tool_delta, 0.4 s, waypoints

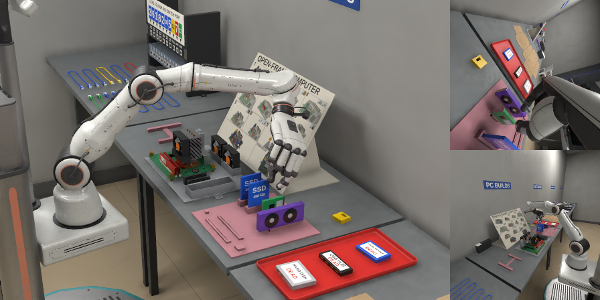R 148 956 1840, -41 88 -24, 44 -3 -90, 10, tips 22 44 177, 25 89 178, 6 62 106, -14 57 94, -31 56 85. Base. Camera 1888, 0 42 91, 100 0 0

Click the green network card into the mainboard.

R527500552500501500499t500500500i501500500m499500500r500500500l500500500 B500500500
